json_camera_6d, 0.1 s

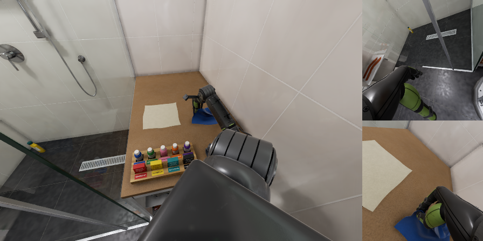R 93 -70 802, 1 70 71, -18 -70 69, 0, tips 16 35 123, 22 46 124, 7 45 124, -13 47 122, -27 49 109. L -397 626 352, 14 77 62, 81 28 -52, 96, tips 15 12 123, 21 -106 124, 4 -106 125, -13 -107 122, -28 -104 102. Base. Head -55 45. Camera 1415, 0 -71 -71
{"right": {"position": [0.093, -0.070, 0.802], "rotation": [-0.983, 0.135, -0.124, -0.183, -0.698, 0.693], "gripper": 0.000, "thumb": [0.016, 0.035, 0.123], "index": [0.022, 0.046, 0.124], "middle": [0.007, 0.045, 0.124], "ring": [-0.013, 0.047, 0.122], "little": [-0.027, 0.049, 0.109]}, "left": {"position": [-0.397, 0.626, 0.352], "rotation": [0.575, -0.575, 0.582, 0.806, 0.279, -0.522], "gripper": 0.096, "thumb": [0.015, 0.012, 0.123], "index": [0.021, -0.106, 0.124], "middle": [0.004, -0.106, 0.125], "ring": [-0.013, -0.107, 0.122], "little": [-0.028, -0.104, 0.102]}, "base": [0.000, 0.000, 0.000], "head": [-0.959, 0.786]}

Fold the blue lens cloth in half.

{"right": {"position": [0.095, -0.072, 0.795], "rotation": [-0.983, 0.135, -0.124, -0.183, -0.696, 0.695], "gripper": 0.000, "thumb": [0.019, 0.063, 0.110], "index": [0.018, 0.029, 0.116], "middle": [0.005, 0.038, 0.120], "ring": [-0.013, 0.047, 0.122], "little": [-0.027, 0.049, 0.109]}, "left": {"position": [-0.397, 0.626, 0.352], "rotation": [0.575, -0.575, 0.581, 0.806, 0.279, -0.522], "gripper": 0.096, "thumb": [0.015, 0.012, 0.123], "index": [0.021, -0.106, 0.124], "middle": [0.004, -0.106, 0.125], "ring": [-0.013, -0.107, 0.122], "little": [-0.028, -0.104, 0.102]}, "base": [0.000, 0.000, 0.000], "head": [-0.958, 0.786]}
